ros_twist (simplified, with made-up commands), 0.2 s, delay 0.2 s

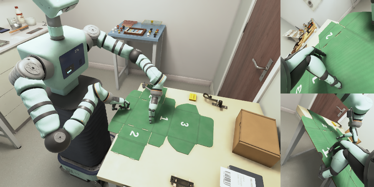R 370 -14 0, 8 11 -99, 90 43 12, 29, tips 13 10 91, 13 68 91, 5 37 63. L 549 -6 10, 0 0 -100, -17 99 0, 63, tips 12 12 102, 12 -89 104, 5 -37 63. Base. Camera 700 -616 677, -26 73 -63, 94 35 1

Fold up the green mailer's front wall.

right_twist: {linear: {x: 0.021, y: 0.000, z: 0.005}, angular: {x: 0.00, y: 0.00, z: 0.00}}
right_gripper: {position: 0.029}
right_thumb: {thumb_x: 0.000, thumb_y: 0.000, thumb_z: 0.000}
right_index: {index_x: 0.000, index_y: 0.000, index_z: 0.000}
right_middle: {middle_x: 0.000, middle_y: 0.000, middle_z: 0.000}
left_twist: {linear: {x: -0.002, y: 0.000, z: 0.001}, angular: {x: 0.00, y: 0.00, z: 0.00}}
left_gripper: {position: 0.048}
left_thumb: {thumb_x: 0.000, thumb_y: -0.007, thumb_z: 0.003}
left_index: {index_x: 0.000, index_y: 0.000, index_z: 0.000}
left_middle: {middle_x: 0.000, middle_y: 0.000, middle_z: 0.000}
cmd_vel: {linear: {x: 0.000, y: 0.000}, angular: {z: 0.00}}
